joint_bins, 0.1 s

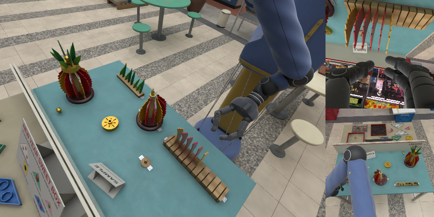R joints 114 1 -127 122 -83 -38 129, 748 4 284, 78 -15 -61, 10 99 -11, 24, tips 0 -24 176, 15 22 178, -15 22 178. Torso joints 795. Base. Camera 1217 12 813, -55 -36 -76, -67 74 13

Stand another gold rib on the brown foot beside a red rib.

129 117 122 122 128 137 141 39 128 128 128 128 128 128 128 128 128 128 128 128 128
